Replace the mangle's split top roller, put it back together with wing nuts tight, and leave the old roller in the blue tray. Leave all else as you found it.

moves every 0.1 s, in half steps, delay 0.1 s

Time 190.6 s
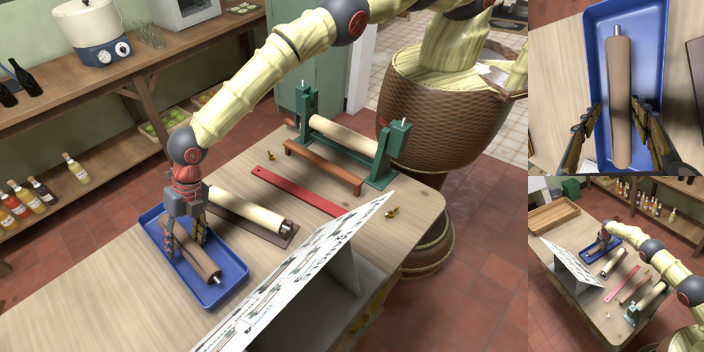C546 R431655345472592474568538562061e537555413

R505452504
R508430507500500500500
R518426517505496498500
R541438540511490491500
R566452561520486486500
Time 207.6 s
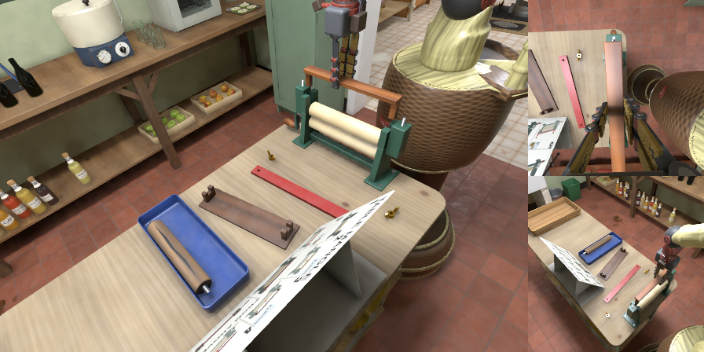C546 R541598428500600500574500567028e617466462

R501496503497500497500
R501496503493500495500
R501500503493500495500
R502508505
R502510505
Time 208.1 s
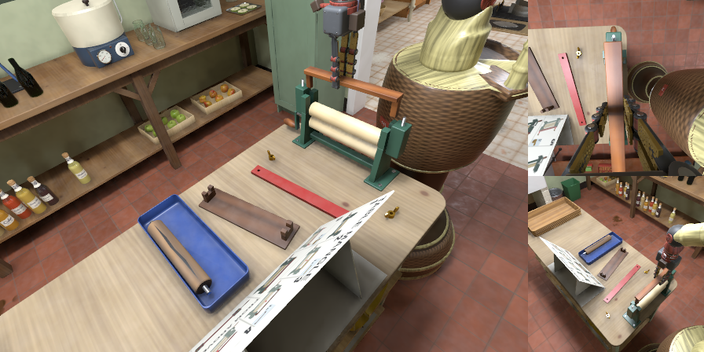C546 R541598428502600497574500567028e616466462

R501508504
R499502504
R501502504
R501502503501500503500
R504504501503500503500
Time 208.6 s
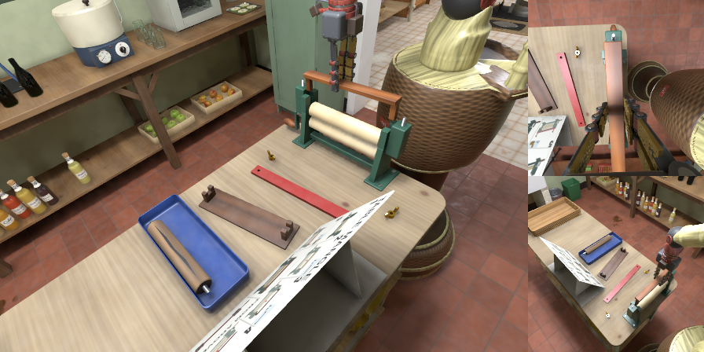C546 R540601429503600497574500567028e614466461

R504504499505500504500
R504506499503500503500
R504508501
R503512503
R501518503
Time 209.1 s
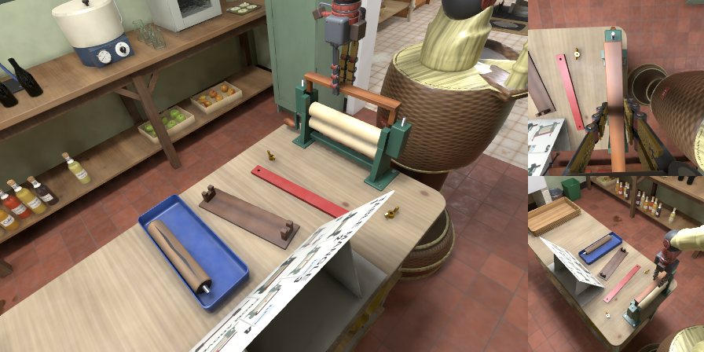C546 R541603428500600500574500567028e614467461

R501522503
R501524503
R503526503
R503526503
R501524503
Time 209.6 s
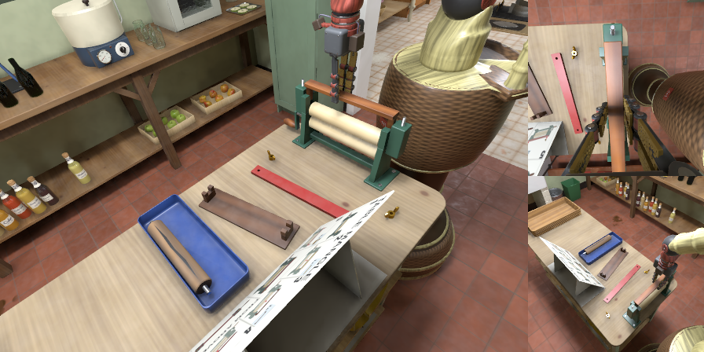C546 R541610428500600500574500567028e610468459

R501518503
R501510503
R501504503
R503502503
hold
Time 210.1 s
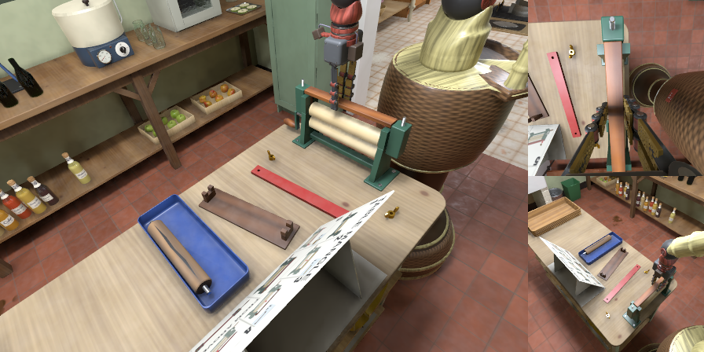C546 R541615428500600500574500567028e607470457

hold
hold
hold
R501498503500500500523
hold
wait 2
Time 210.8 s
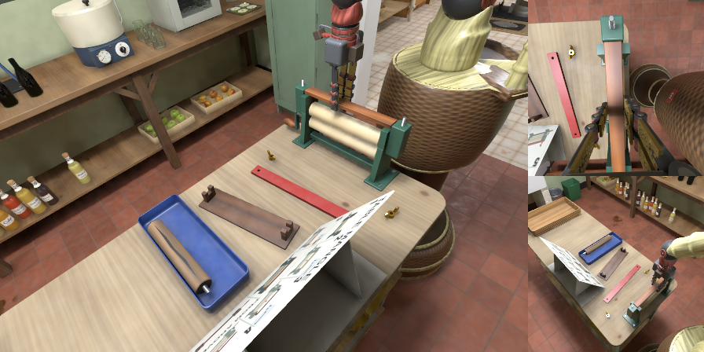C546 R541615428499600500574500567031e607470457

hold
hold
hold
hold
R501492503
R501472503
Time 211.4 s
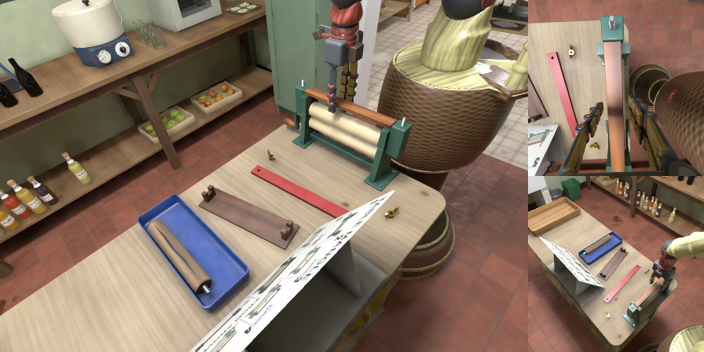C546 R541615428500600500574500567051e607470457

R500450500
R493436489
R481438476500498500500
R461470453501494498500
R447510433501494498500
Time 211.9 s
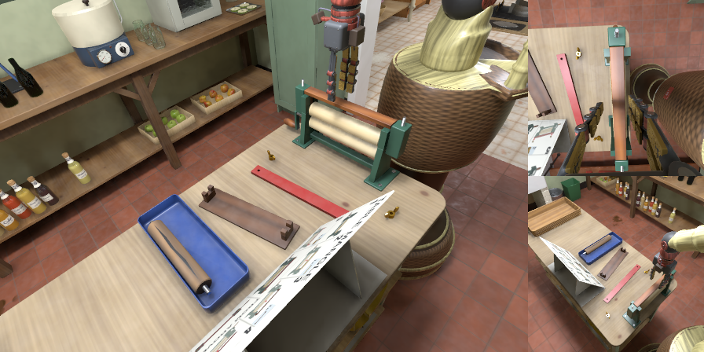C546 R539604426499600500574501567051e612467459

R438548421501494498500
R437566419498492499500
R442578423497492501500
R446582429497492503500
R450588432497492503500
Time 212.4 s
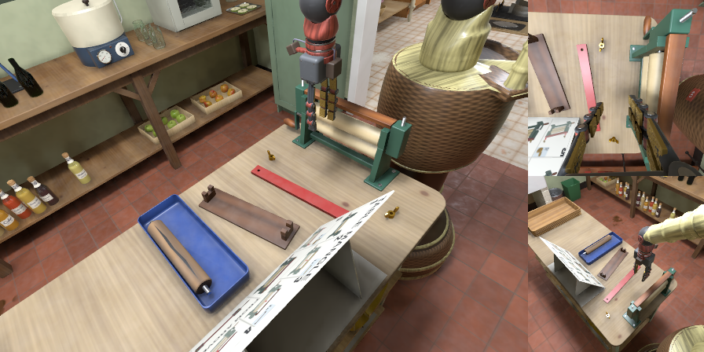C546 R523615406501600501569499572051e590477444

R450592436497494501500
R456592443497496501500
R464586452497496503500
R477568469
R488548485
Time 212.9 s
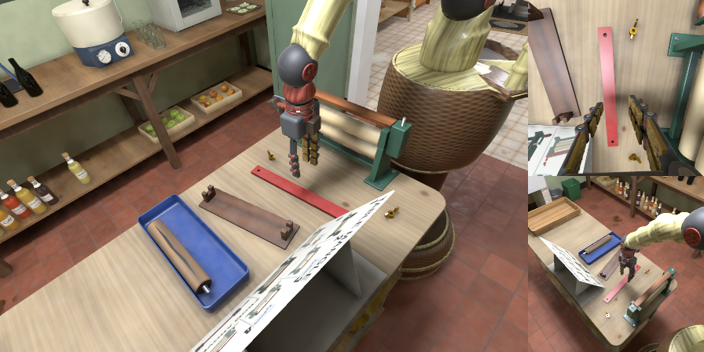C546 R510639389501600501565499576051e571495429

R497524497
R501506503499498502500
R501498503
hold
R500500500
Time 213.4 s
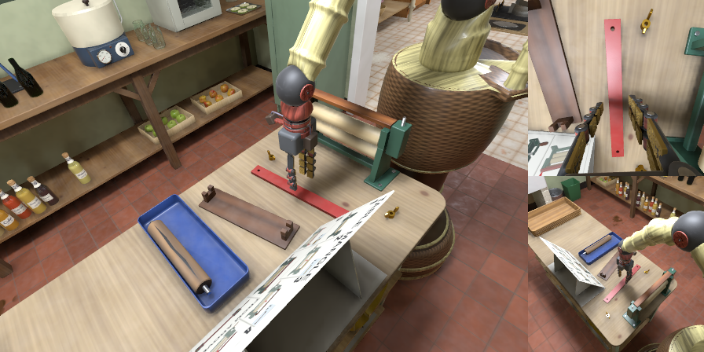C546 R508646387500600500564500576051e568500426

R499514502
R499530504
R499544504
R499548504
R501540503
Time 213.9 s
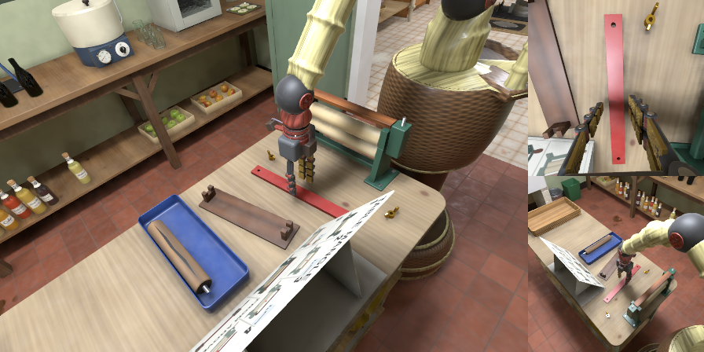C546 R508653387500600500564500576051e565504424

R503528503
R501512503
hold
hold
hold
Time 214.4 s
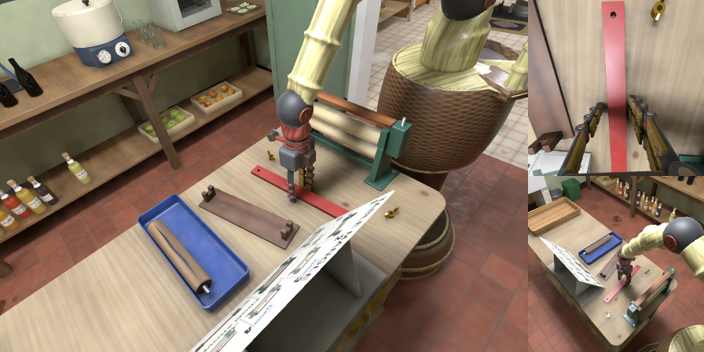C546 R507660387500600500564500576052e562508423

R504498501500500500460
R504496501500500500460
R501496503500500500460
hold
hold
R501496503498500499460
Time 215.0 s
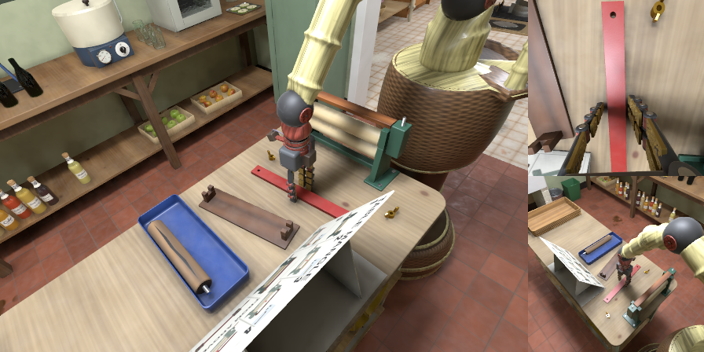C546 R507660387500600500564500576047e562508423

R504496501500500500460
hold
hold
R501496503
R501492503
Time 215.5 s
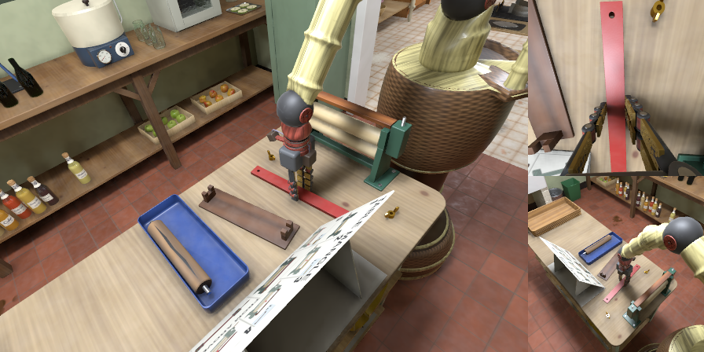C546 R508660387500600500564500576035e562508423

R501472503
R504444506
R513410513497502501500
R523386525
R536376538500504500500
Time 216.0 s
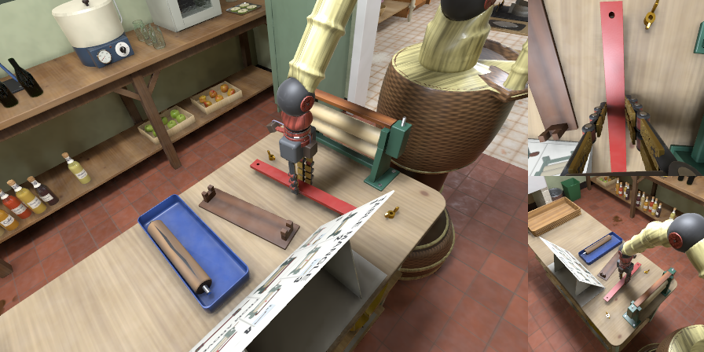C546 R509650388500600500565500576035e567501426

R543380547501506498500
R551388554501506498500
R556392558501506498500
R561396561503506499500
R566400567503506497500
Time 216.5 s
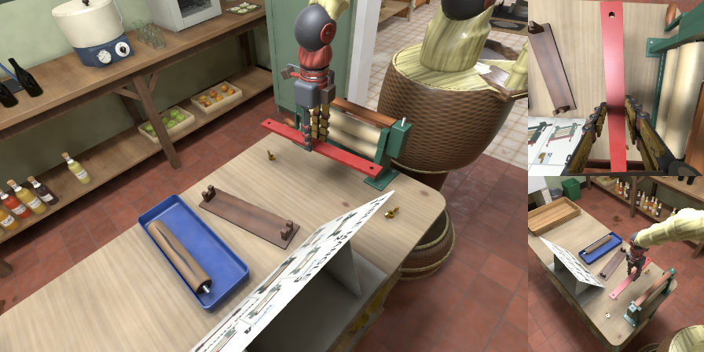C546 R521621400499600499568502573035e587480441

R569406570501506496500
R572416574501508498500
R569438570
R563464564503506499500
R542498544
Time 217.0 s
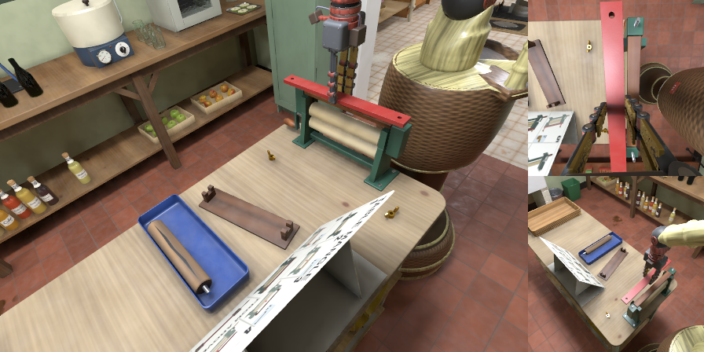C546 R539600418499600499572501569035e612467458

R521520524
R507518509501502498500
hold
hold
hold
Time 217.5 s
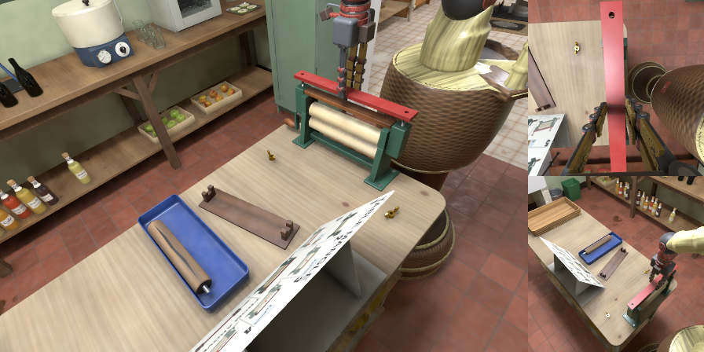C546 R545602423500600500574500567035e616466460

hold
R500500506
R497504508500498500500
R498504506
R501502504
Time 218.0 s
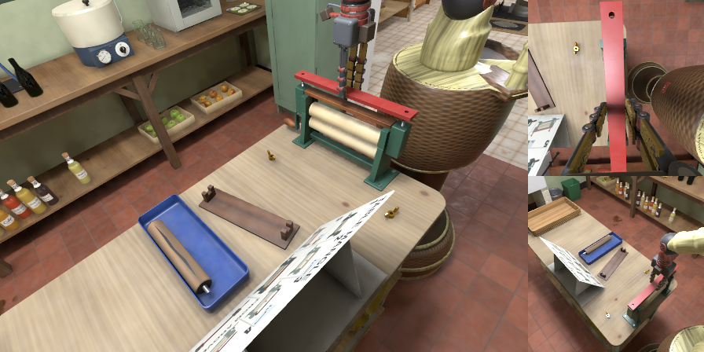C546 R545603424500600500574500567035e616467460

R503502503
R503502503
R501502503
R501504503
hold
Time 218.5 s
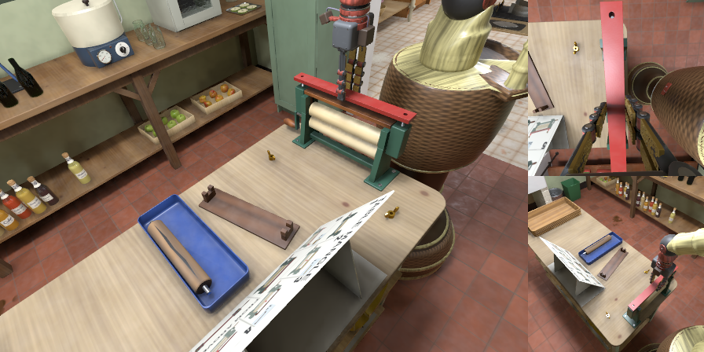C546 R545605424500600500574500568035e615467460

hold
hold
hold
Re487496494
hold
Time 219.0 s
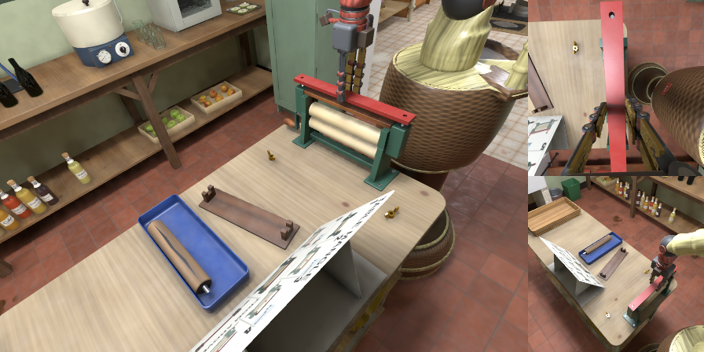C546 R545606424500600500574500568035e614467460

hold
R501502503
R501510503
R501514503
R501512503
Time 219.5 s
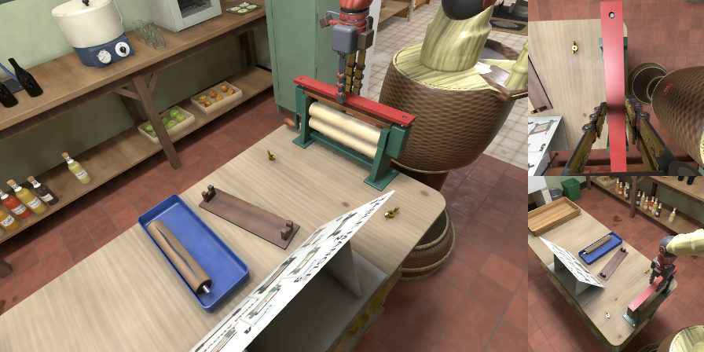C546 R545607424500600500574500568035e613467459

R501506503
R501502503
hold
hold
hold
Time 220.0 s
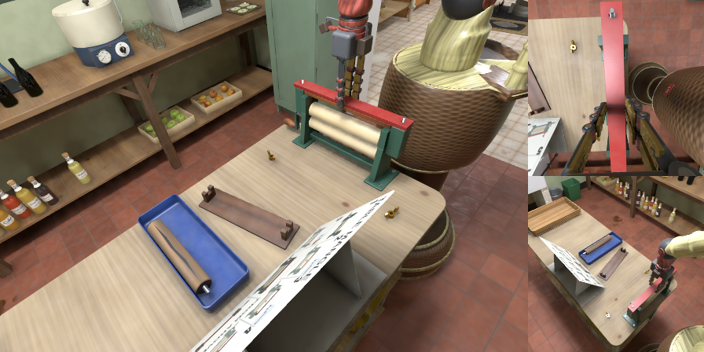C546 R544610424500600500574500568035e611468458

R502498501500500500517
hold
hold
hold
hold
hold
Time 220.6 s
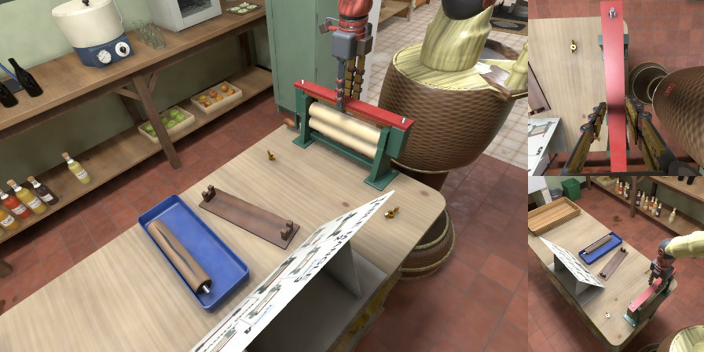C546 R544610424500600500574500568043e611468458

hold
hold
R501486504
R497464503
R475452504500504500500
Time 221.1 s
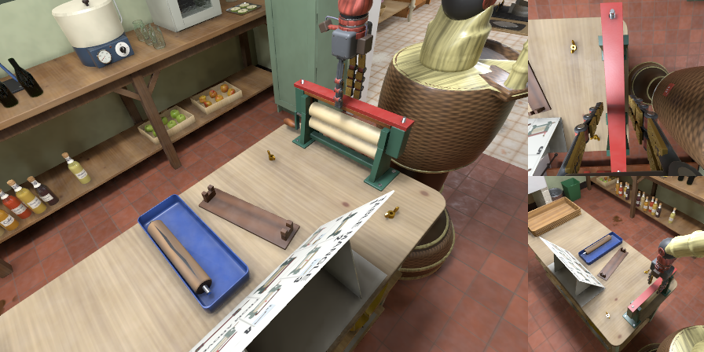C546 R544608424500600500574500568052e612468458

R440458507500508500500
R404478509500510500500
R380498509500514500500
R374520509500516500500
R378538511500514500500
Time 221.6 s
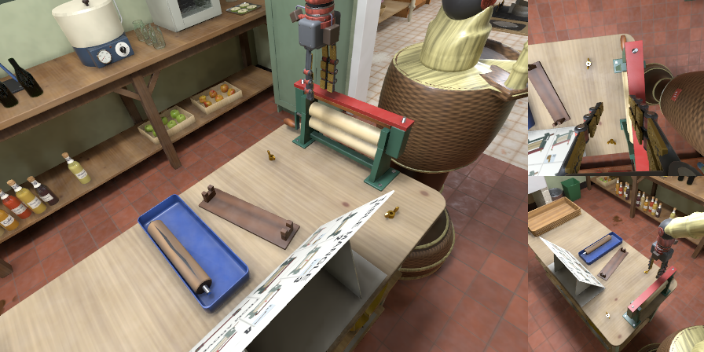C546 R522603426501600500580500561052e602469456

R389556510499512502500
R399574510501512504500
R412590510501512504500
R428604507501510504500
R445612506499506504500
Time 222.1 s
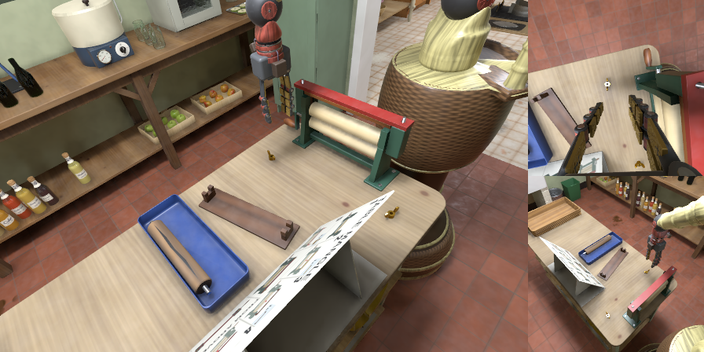C546 R495622428502600500586499551052e574483451

R466612505499504504500
R484598503
R495572502
R499540502
R504516501
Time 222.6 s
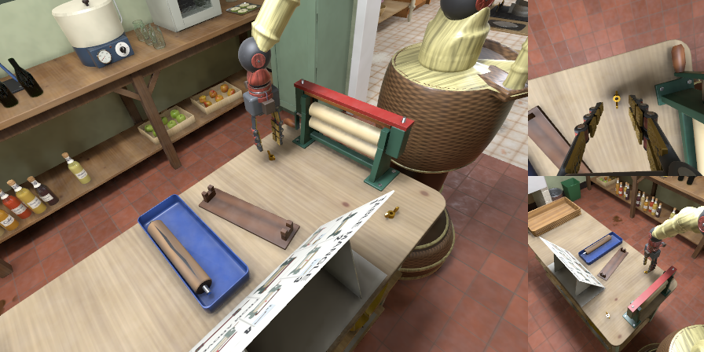C546 R487646429501600500587500549052e557500448

hold
R502496501
hold
hold
R501524503500502500488
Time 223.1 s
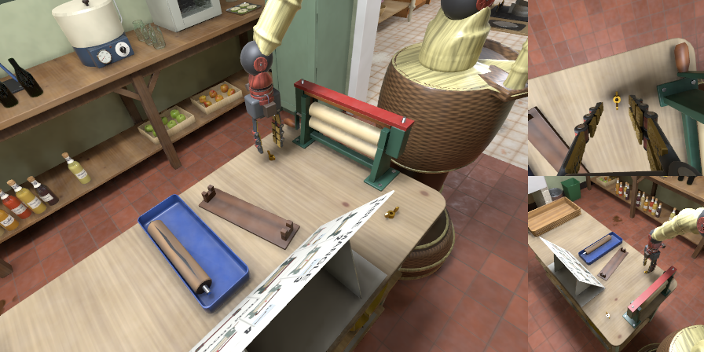C546 R487648428500600500587500549052e556501448

R502548505
R504558506
R501544503
R504524501
hold
